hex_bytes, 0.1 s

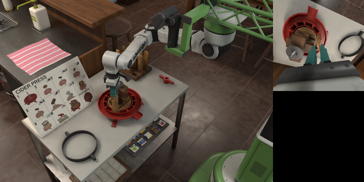R -121 962 995, 0 100 -1, -21 0 -98, 17. Base. Camera 1172, 0 69 72, 100 0 0

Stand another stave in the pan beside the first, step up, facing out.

7F97567227FF7FD839D18800800800
